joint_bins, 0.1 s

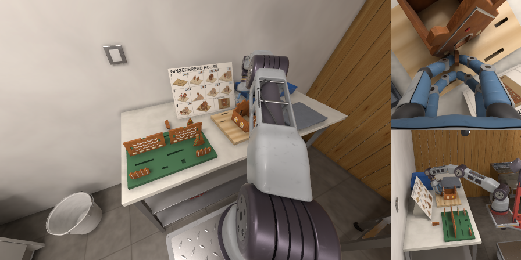R joints 34 67 41 -1 98 -96, 832 -382 63, -36 22 -90, 47 88 2, 3, tips 18 -7 147, 18 11 148, -18 7 146, -18 -4 146. Torso joints 406. Base. Camera 290 159 531, 67 -27 -69, -38 -93 0

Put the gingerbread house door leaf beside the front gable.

128 128 128 128 128 128 0 128 128 128 128 128 128 128 128 128 128 128 128 128 128 128 128
